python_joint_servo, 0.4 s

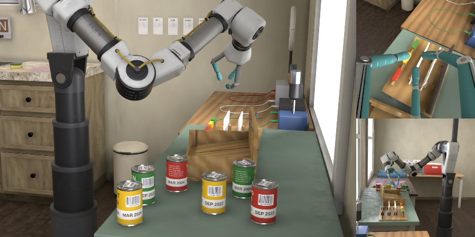R joints 42 13 -35 98 83 -94 64, 512 123 221, -25 72 -64, 95 6 -30, 28, tips 0 -20 200, 18 10 200, -18 10 199. Torso joints 498. Base. Camera 615 -1497 441, -16 96 -21, 99 16 1
arm.servo_j([0.741, 0.232, -0.618, 1.713, 1.443, -1.646, 1.120])
arm.gripper.move(0.028)
arm.move_thumb(0.000, -0.020, 0.200)
arm.move_index(0.018, 0.010, 0.200)
arm.move_middle(-0.018, 0.010, 0.199)
torso.move(0.498)
base.move(0.000, 0.000, 0.000)

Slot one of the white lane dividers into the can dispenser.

arm.servo_j([0.905, 0.095, -0.868, 1.582, 1.204, -1.701, 1.191])
arm.move_index(0.017, 0.010, 0.200)
arm.move_middle(-0.018, 0.010, 0.200)
